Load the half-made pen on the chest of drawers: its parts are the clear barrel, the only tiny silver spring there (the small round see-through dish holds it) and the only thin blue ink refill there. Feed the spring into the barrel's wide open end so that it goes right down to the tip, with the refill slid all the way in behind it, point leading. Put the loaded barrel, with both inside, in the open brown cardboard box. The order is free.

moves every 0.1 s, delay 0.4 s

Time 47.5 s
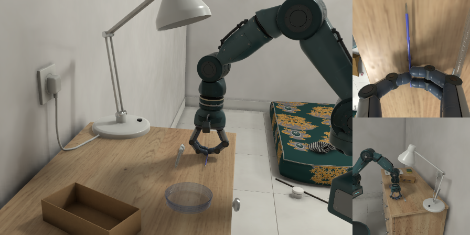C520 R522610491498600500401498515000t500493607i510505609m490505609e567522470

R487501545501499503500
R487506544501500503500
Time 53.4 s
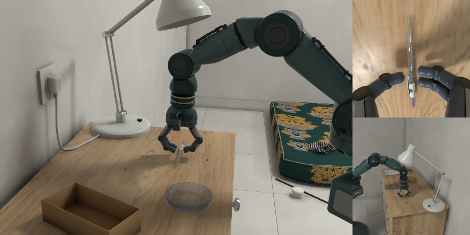C520 R505609488497600501401497513018t500484609i510516609m490515609e557530469

R501508500
R502509500
R502508500500501500500
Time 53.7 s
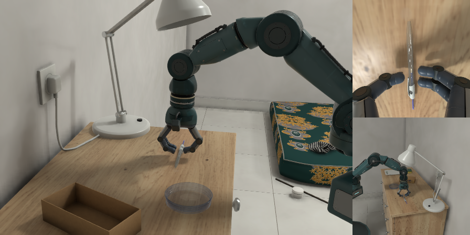C520 R505609488497600501401497513018t500484609i510516609m490515609e557530469

hold
R500502500500500500500
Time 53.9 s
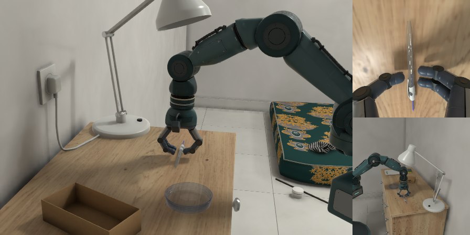C520 R505611488497600501401497513018t500484609i510516609m490515609e556531469

Rt500499501
hold
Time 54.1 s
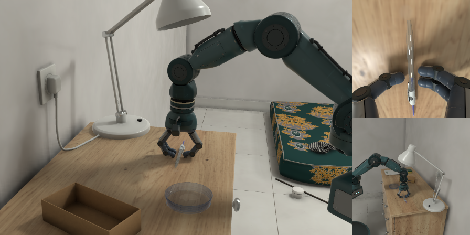C520 R505613488497600501401497514017t500484608i510516609m490515609e556531469

Rt500504501i500496500m500496500
R501501500
